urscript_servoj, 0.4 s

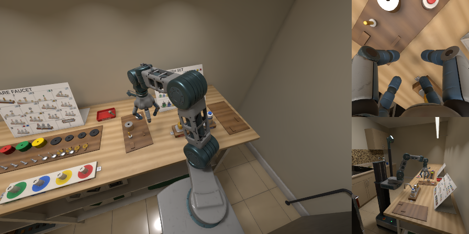R joints 10 -40 14 95 0 71 116, 554 166 150, 0 0 -100, 8 -100 0, 63, tips 0 -41 157, 41 0 158, 0 41 157, -41 0 158. Torso joints 572. Base. Head -16 47. Camera 17 141 684, 65 -19 -73, -28 -96 0
servoj([0.1699, -0.7017, 0.2462, 1.6527, 0.0019, 1.2373, 2.0237])
rq_move(155)
set_thumb([0.000, -0.041, 0.157])
set_index([0.041, 0.000, 0.158])
set_middle([0.000, 0.041, 0.157])
set_ring([-0.041, 0.000, 0.158])
set_torso([0.572])
set_base([0.000, 0.000, 0.0000])
set_head([-0.2792, 0.8215])

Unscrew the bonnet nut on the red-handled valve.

servoj([0.3308, -0.7319, 0.0572, 1.8684, 0.0075, 1.2166, 2.2835])
set_ring([-0.042, 0.000, 0.157])
set_base([0.000, 0.000, 0.0001])
set_head([-0.2772, 0.8204])
